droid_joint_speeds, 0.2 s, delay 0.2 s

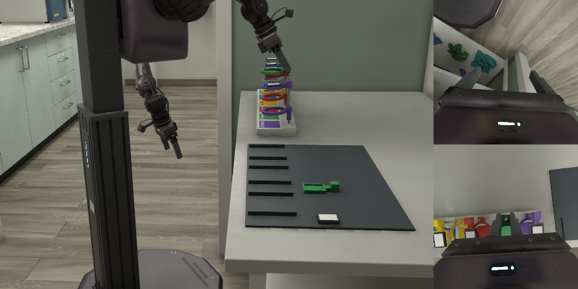R joints 130 19 -126 126 -73 -3 41, 448 -148 1009, 42 -27 -87, -54 -84 0, 17. L joints 42 64 -127 111 12 -43 97, 221 270 637, 29 0 -96, 0 100 0, 110. Torso joints 736. Base. Camera -487 -1441 1305, 44 84 -33, 88 -47 -1

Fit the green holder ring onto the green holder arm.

[0.00, -0.01, 0.01, -0.02, -0.01, 0.01, 0.00, 1.00, 0.00, 0.00, 0.00, 0.00, 0.00, 0.01, 0.00, 0.00, 0.000, 0.000, 0.000, 0.00]
